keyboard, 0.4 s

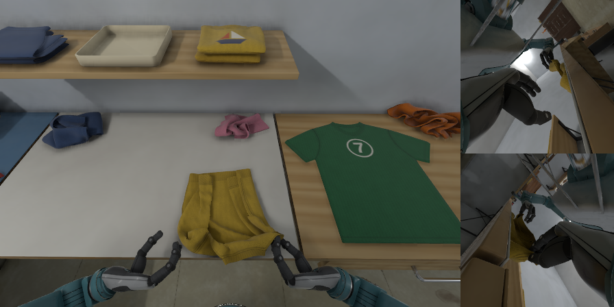R 116 530 168, -52 -16 84, -80 -26 -55, 0, tips 16 40 124, 24 54 126, 4 51 126. L -152 527 166, 52 -13 84, -81 24 54, 50, tips 15 -15 124, 21 -80 125, 4 -80 126. Base. Head 0 50. Camera 605, 0 76 65, 100 0 0

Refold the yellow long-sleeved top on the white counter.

L> a22 r7 s2 k6 z40 thumb 0 14 0 index 0 -13 0 middle 0 -14 -1
